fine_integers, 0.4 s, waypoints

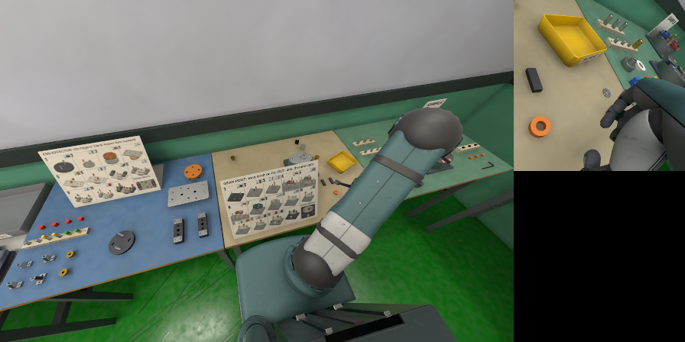R 342 -388 65, -1 -2 -100, 59 -81 1, 19, tips 16 23 107, 17 71 107, 6 43 74. Base. Camera 13 158 818, 59 -12 -80, -20 -98 0
34224,-38828,6466,29754,9644,-271,1907,1645,2297,10659,1678,7080,10748,624,4327,7378,0,0,0

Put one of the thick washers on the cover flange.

30092,-37160,3575,30278,8356,42,1871,1649,2283,10662,1647,7091,10732,626,4329,7392,-4,0,4
